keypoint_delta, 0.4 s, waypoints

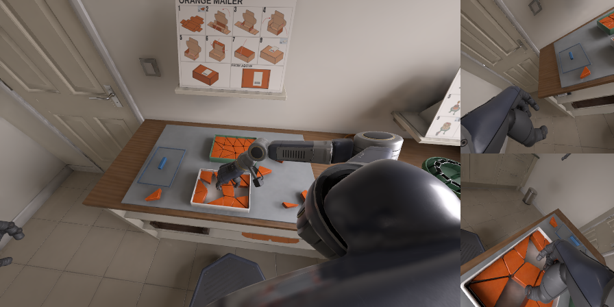R -9 595 312, 0 100 0, -99 0 -16, 36, tips 15 11 124, 15 82 125, 6 44 74, -10 40 64, -21 39 59. L -498 405 59, 0 100 0, 30 0 -95, 21, tips 15 -22 124, 15 -72 125, 6 -43 74, -10 -40 66, -21 -39 59. Base. Head -27 50. Camera 669, 0 77 64, 100 0 0

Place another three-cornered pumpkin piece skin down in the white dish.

R500478500496500498505500500t500500500i500500500m500500500r500500502l500500500 L500500500499500504501500495t500500500i500501500m500500500r500500500l500500500 B500500500
